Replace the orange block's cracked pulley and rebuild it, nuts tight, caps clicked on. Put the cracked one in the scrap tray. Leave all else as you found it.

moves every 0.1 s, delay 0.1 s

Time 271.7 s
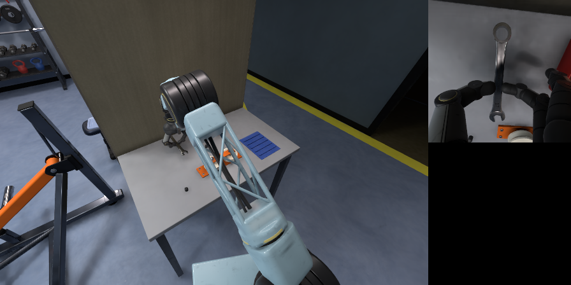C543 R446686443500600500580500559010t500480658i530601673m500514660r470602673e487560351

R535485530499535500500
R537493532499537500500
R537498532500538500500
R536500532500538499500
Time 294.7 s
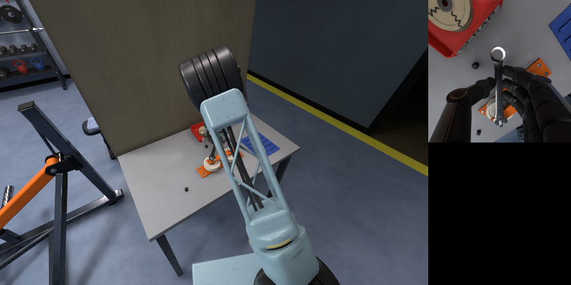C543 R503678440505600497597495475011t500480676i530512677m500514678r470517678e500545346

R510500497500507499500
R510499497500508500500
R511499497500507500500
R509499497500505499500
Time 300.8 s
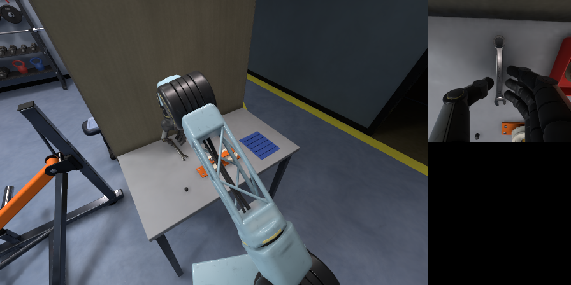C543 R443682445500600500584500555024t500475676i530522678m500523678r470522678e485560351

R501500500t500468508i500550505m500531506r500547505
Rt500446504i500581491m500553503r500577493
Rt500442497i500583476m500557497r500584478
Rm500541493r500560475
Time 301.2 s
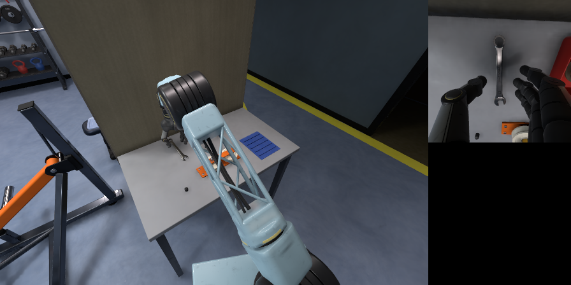C543 R443682445500600500584500555076t500451683i530567684m500550685r470563684e485560351

Rt500475493
Ri500511492m500507497
Rt500495498i500506496r500505496
R501500497500498500500t500500499m500498500
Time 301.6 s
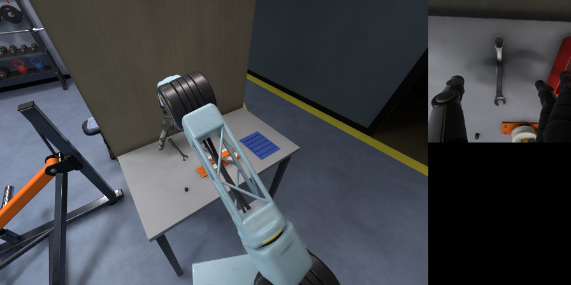C543 R443682445500600500584500555152t500409677i530622659m500590678r470621661e485560351

R505500484500490500500t500504499m500494500
R510500468500480500500t500507499m500491500
R515499453500471500500t500509500m500490500
R517500445500466500500t500510500m500490500
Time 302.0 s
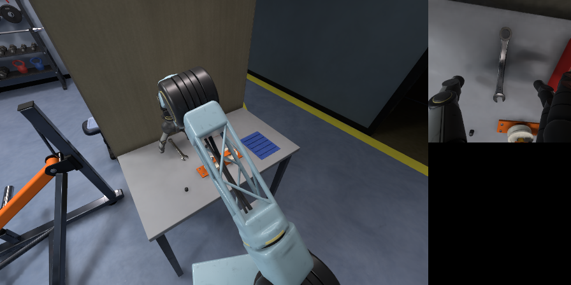C543 R445682439500600500575500566148t500413676i530624658m500584678r470624657e488555348

R518501441499463500500t500510500m500490500
R518501441499463500500t500508500m500489500
R518500441499463500500t500506500m500489500
R519500441499463499500t500506500m500489500
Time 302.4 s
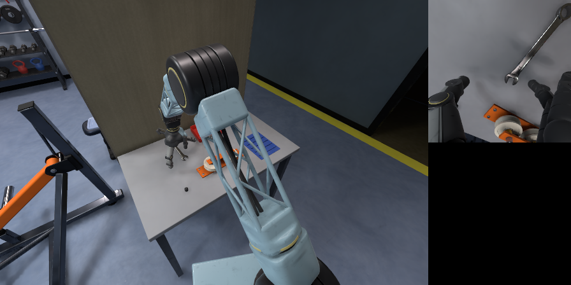C543 R453683416500600501533499594124t500424676i530623658m500571678r470625657e497540338

R519500441499463499500t500507500m500489500
R518501442499463500500t500508499m500488500
R518501443499464500500t500508499m500488500
R517502445499466500500t500508499m500488499
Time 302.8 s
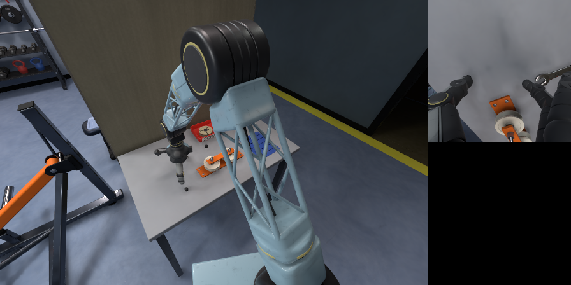C543 R461683392500600501480499598104t500431676i530623658m500558678r470625657e507529328

R513506459499474499500t500509500m500488494
R508509475499484499500t500509500m500489489
R503507489498493500500t500510500m500489485
Rt500510500m500490487
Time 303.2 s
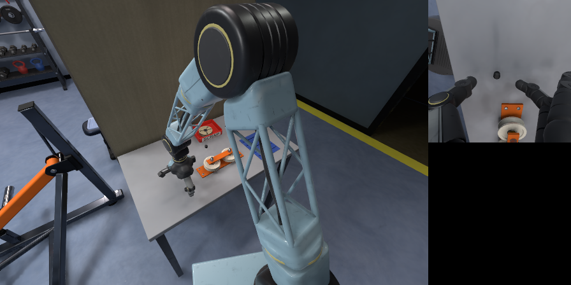C543 R466685375500600501445499583079t500440676i530623658m500542673r470625657e513523323

R501500500t500510498m500490492
Rt500510494m500490497
Rt500511488m500494499
Rt500511485m500495500
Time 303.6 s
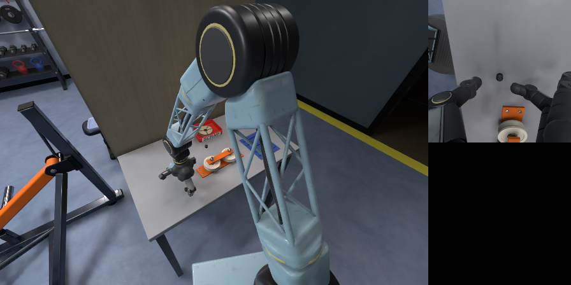C543 R466686373500600500443500582055t500452674i530623658m500530660r470625657e513524323

Rt500511487m500496500
Rt500510492m500497500
Rt500508497
Rt500506500
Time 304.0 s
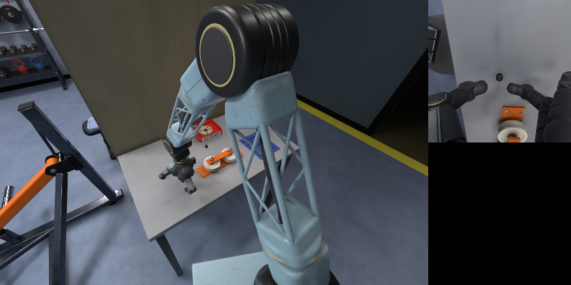C543 R466686373500600500443500582035t500466658i530623658m500524660r470625657e513524323

Rt500505501
Rt500504500m500498499
Rt500506498i500499501m500492497r500497503
Rt500502500i500501499m500500501r500500499
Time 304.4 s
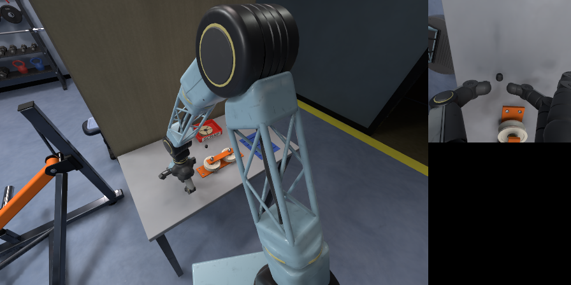C543 R466686373500600500443500583028t500472658i530623658m500523660r470625657e513524323

Rt500503499i500500499m500496499r500499501
Rt500499501i500502498m500504502r500502498
Ri500503497
hold
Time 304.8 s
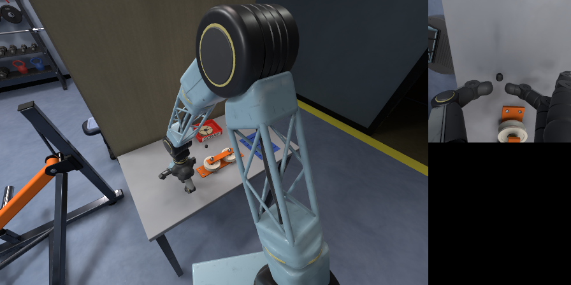C543 R466686373500600500444500583022t500475657i530621661m500520659r470624657e513524323

R500501500
R501507500i500505496m500501500
R501514501
R500518501i500503497
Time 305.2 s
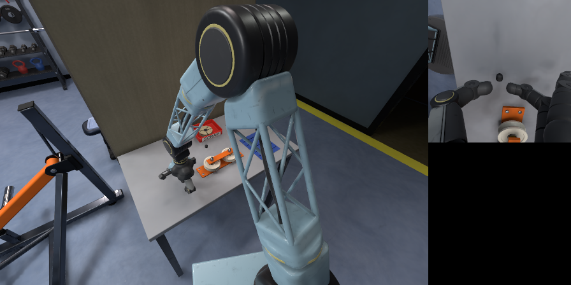C543 R466687374500600500444500583026t500474658i530622659m500523660r470625657e513524324

R500518501
R501517500
R501515500
R500509500
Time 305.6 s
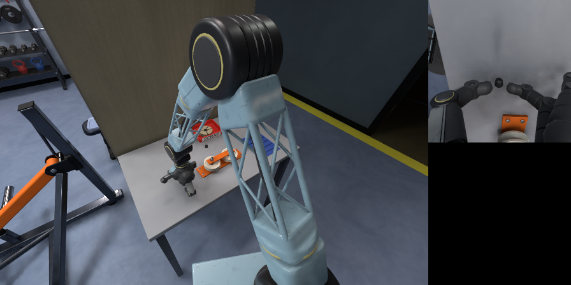C543 R467694374500600499443500582026t500474658i530625656m500524660r470625657e510528329

hold
hold
Rt500502500m500498500
Rt500505500m500495500
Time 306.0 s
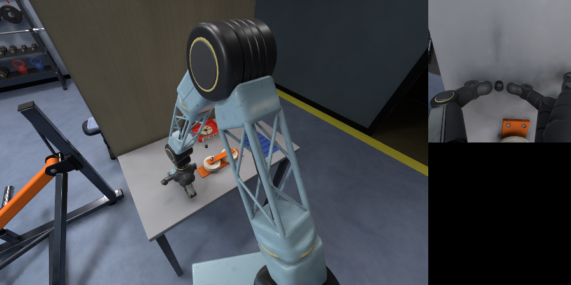C543 R466697374500600500443500583026t500474658i530625656m500524660r470625657e508529330

Rt500505500m500495500
Rt500504500m500495500
Rt500503500m500495500
Rt500503500m500495500
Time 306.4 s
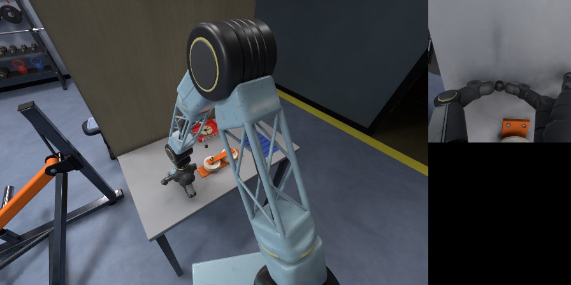C543 R466697374500600500444500583017t500478658i530625656m500518660r470625657e508529330

Rt500499499i500499501m500499499
Rt500501498i500496503m500495497r500496503
Rt500504497i500493506m500491495r500493506
Rt500506497i500493506m500490495r500493506
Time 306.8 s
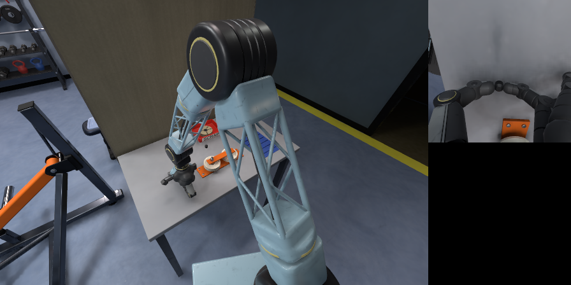C543 R466696374500600500444500583014t500478657i530623658m500516660r470623658e508529330

Ri500492506r500492506
Rt500508497i500492506m500490495r500492506
Ri500492506r500492506
R501501500500500499500i500492505r500492505
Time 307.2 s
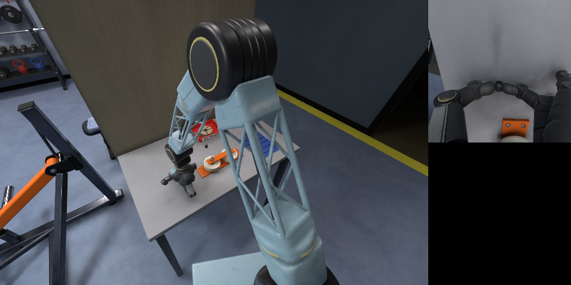C543 R466696374499600500444500583012t500479657i530615664m500515659r470616664e508529330

Ri500492505r500492505
Ri500492505m500489495r500492505
R501499499i500492505r500492505
R501492499
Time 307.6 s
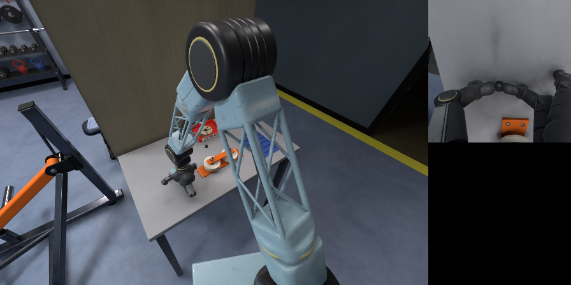C543 R466696374499600501443499582012t500480657i530612667m500515660r470612667e508529329

R502484500i500492505r500492505
R507475508i500492505r500492505
R515470518i500492504r500492504
R526472531i500492504r500492504
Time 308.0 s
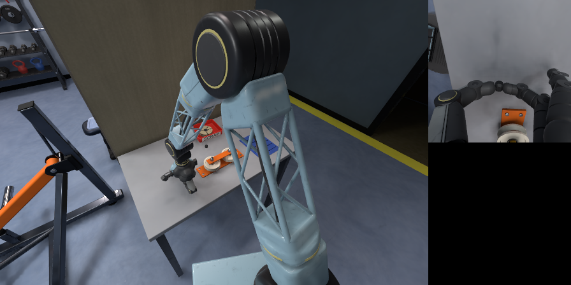C543 R469688376500600500443500582012t500480657i530602673m500515660r470602673e512526326

R534477539
R538479544
R538479543
R537479542500500500500
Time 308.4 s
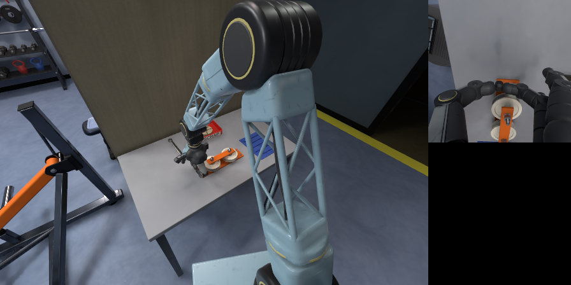C543 R482679392500600500443500582012t500480657i530596676m500515660r470596676e522523327

R535480541
R528484533
R520489523
R511494513
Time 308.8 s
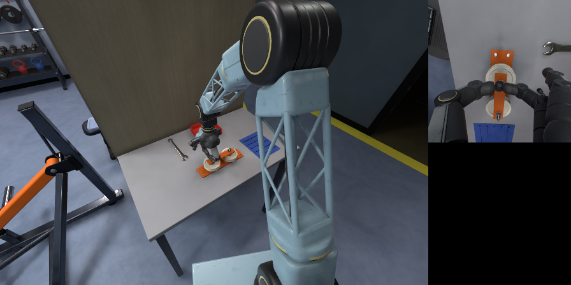C543 R495671407500600499443500582012t500480657i530596676m500515660r470596676e530523330

R506497507
R503499503
hold
hold
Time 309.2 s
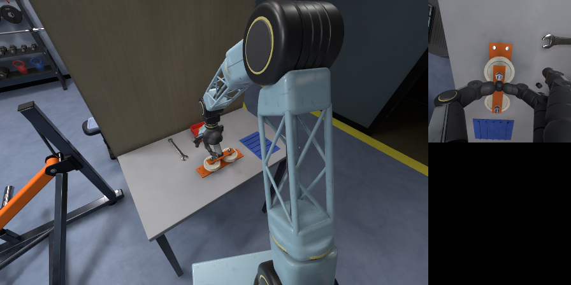C543 R497670410500600500443500582012t500480657i530596676m500515660r470596676e531524331

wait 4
R500507500498500499500
R500514500497500498500
R500516501497500498500
R500512500
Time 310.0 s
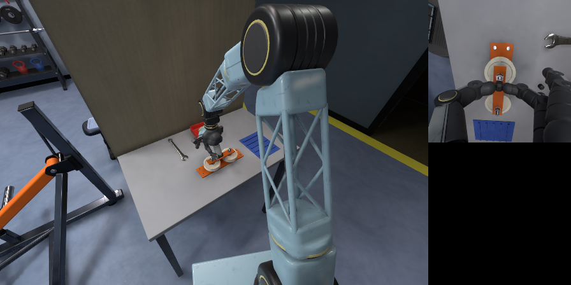C543 R497673410502600498444503582012t500480657i530596676m500515660r470596676e530525334

R500509499
R500508499
hold
hold
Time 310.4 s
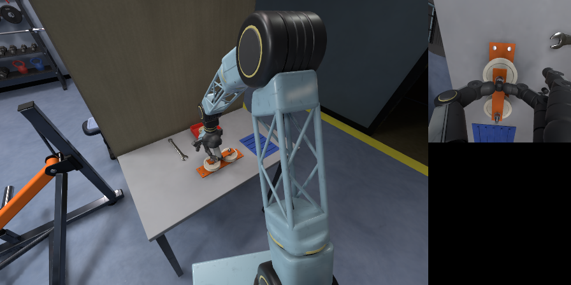C543 R497677410502600496444504582012t500480657i530596676m500515660r470596676e529527336

R500500500
hold
hold
hold
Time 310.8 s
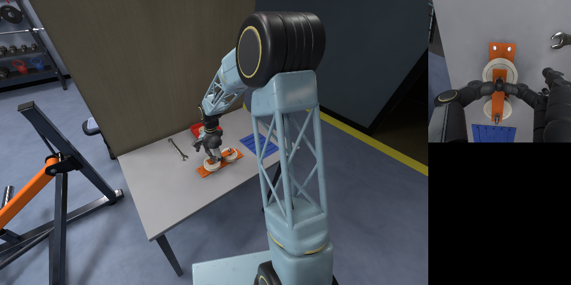C543 R497677410502600497444504582012t500480657i530596676m500515660r470596676e529528337

Rt500509496m500486493r500501500
Rt500515492i500503499m500477486r500503499
Rt500519488i500502499m500471480r500501499
Ri500499500r500499500
Rt500519489m500469479
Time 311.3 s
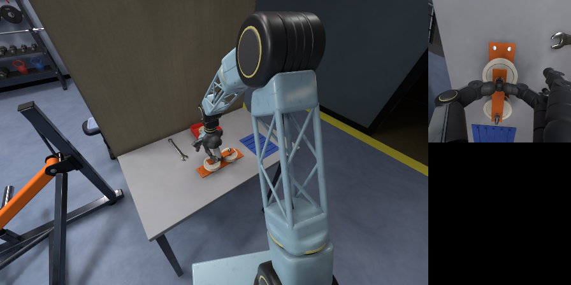C543 R497677410502600497444504582011t500481657i530598675m500515660r470598675e529528337

Ri500498501r500498501
hold
R500504500
R500507500
R500510500
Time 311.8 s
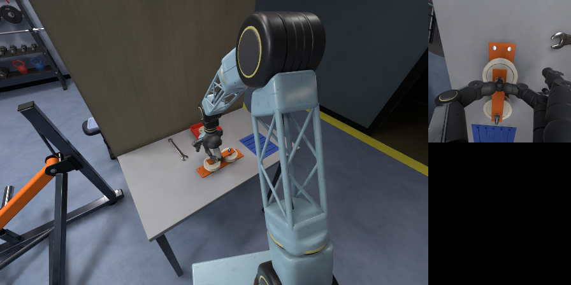C543 R497678410502600497444504582011t500481657i530596676m500515660r470595676e529528337

R500512500
R500512500
hold
hold
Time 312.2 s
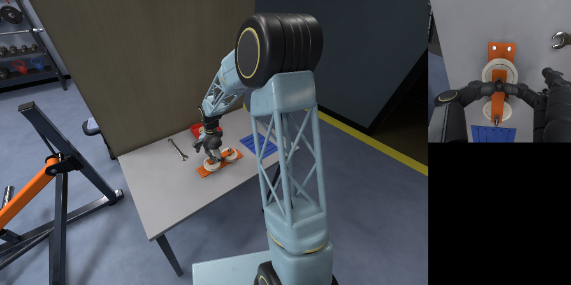C543 R497679411502600497444504582011t500481656i530595676m500515659r470595676e528528338

R500507499
R500503499
R500499499
R500496499
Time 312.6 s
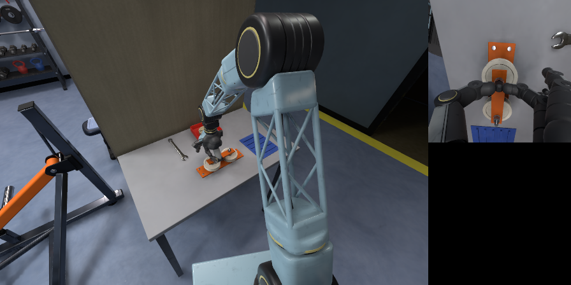C543 R497679410502600497443504582011t500481656i530595676m500515659r470595676e529528337

R500496499
hold
Ri500499500m500468477
hold
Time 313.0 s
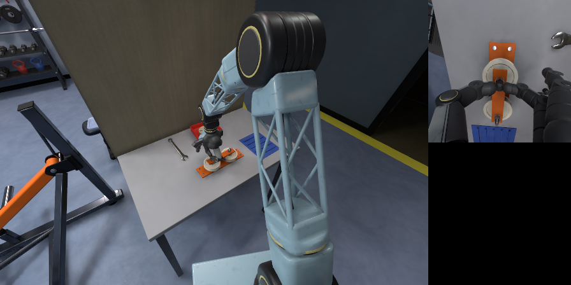C543 R497678410502600497444504582010t500482657i530595676m500516661r470595676e529528337

hold
R500500500
R500501500
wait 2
Rt500509495m500482490
Rt500500501m500499500
Rt500499500m500500501
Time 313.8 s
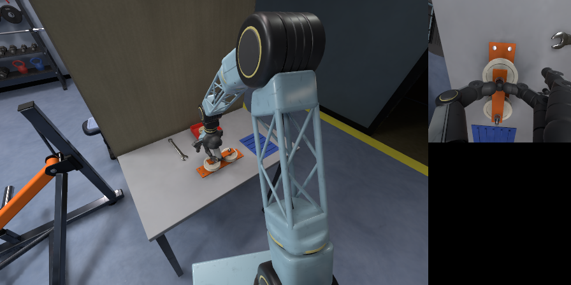C543 R497678410502600497444504582011t500482657i530594676m500516661r470595676e529528337

Rm500501500
R500502500t500500499
Rt500499499m500501499
Rt500495499i500502499m500505499r500502499
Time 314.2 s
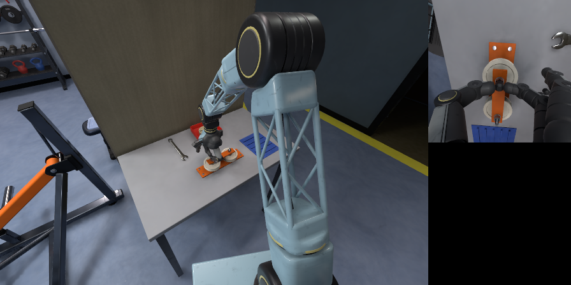C543 R497678410502600497444504582014t500480657i530594676m500517661r470595676e529528337

Rt500491501i500515492m500509499r500515492
Rt500490501i500520489r500520489
Rt500496501i500517490m500504500r500520488
Rt500500501i500514490r500516489
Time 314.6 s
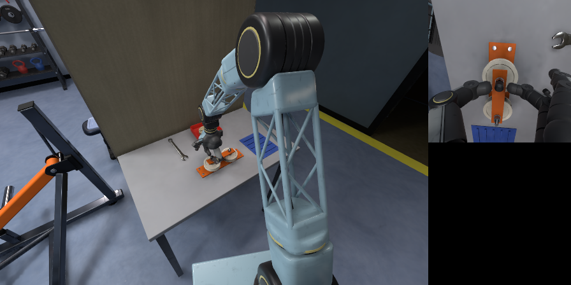C543 R497678410502600496444504582030t500472658i530609668m500525660r470610668e529528337

Rt500502500i500512491m500499500r500510491
Rr500507494
Ri500506495r500505496
hold
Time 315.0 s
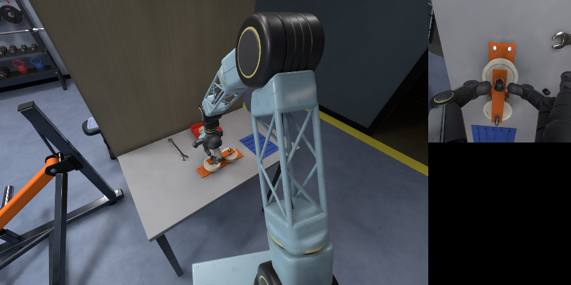C543 R497678410502600497444504582029t500473658i530623658m500525660r470621661e529528337

Rr500502498
Rr500501499
R500495500
R500487500
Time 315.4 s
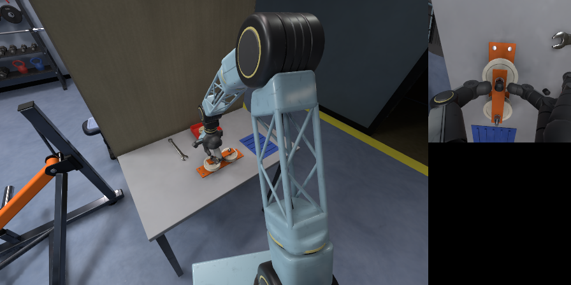C543 R497678410502600496444504582029t500473658i530624657m500525660r470624657e529528337

R499480504500497500500t500501500m500498499
R498479510500493500500t500503499i500497503m500494498r500497503
R495489523500486501500t500501500i500500501m500498500r500499500
R492505537500477501500i500501500m500501500r500500499
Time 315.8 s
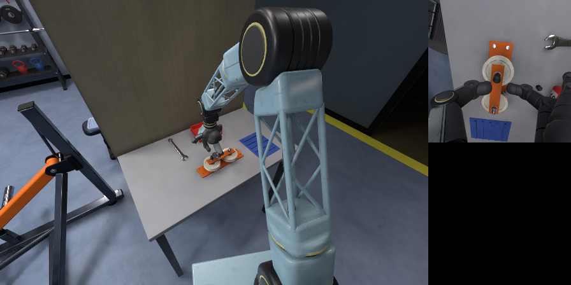C543 R497671413503600497438504578024t500474657i530623658m500522659r470624658e530526335

R490519547501471501500m500503501
R488524550501469501500r500505496
R489523549501468502500r500505496
R489523548501468502500
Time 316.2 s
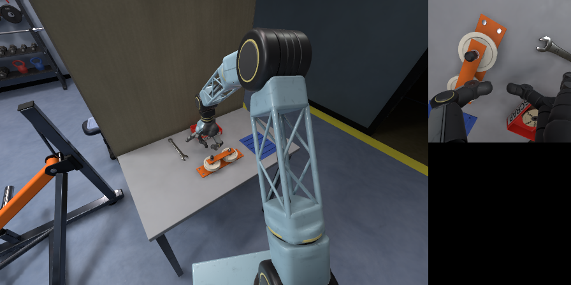C543 R492677431502600498412503547026t500474658i530624657m500524660r470621660e531536348

R491521544502472502500r500503497
R492517535502478502500
R495510522502486501500
R498505510501494501500
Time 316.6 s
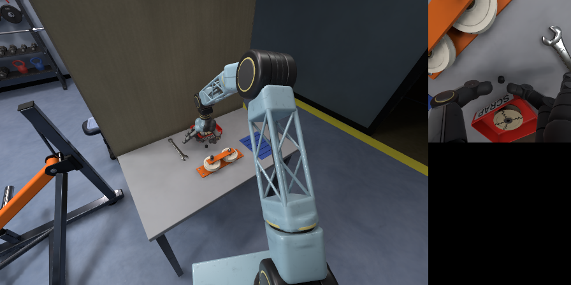C543 R489685448500600499401501512026t500474658i530625657m500524660r470624657e533550363

hold
R500499500
hold
hold
hold
